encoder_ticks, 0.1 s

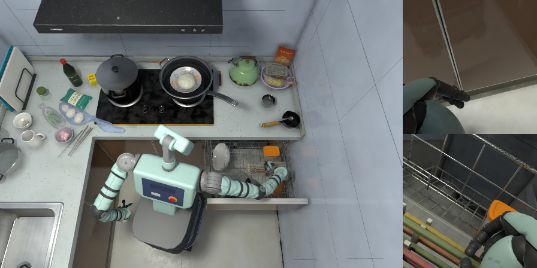R joints 22 64 -16 47 143 -63 -48, 454 -562 519, -9 29 -95, 97 25 -1, 0, tips 15 30 90, 16 47 92, 6 37 56. L joints -51 24 -28 91 92 43 34, -60 328 430, 61 -11 -78, 41 -80 43, 81, tips 13 10 103, 18 -89 104, 3 -89 105. Torso joints 89. Base. Camera -257 -277 2390, 41 11 -91, 27 -96 0
2296,2775,1868,2579,3671,1335,1497,0,15,30,90,16,47,92,6,37,56,1469,2319,1733,3082,3091,2538,2430,81,13,10,103,18,-89,104,3,-89,105,89,0,0,2048

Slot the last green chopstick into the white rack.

2313,2757,1868,2541,3676,1313,1484,0,15,33,90,16,44,91,6,37,56,1469,2319,1733,3082,3091,2538,2430,81,13,10,103,18,-89,104,3,-89,105,89,0,0,2048
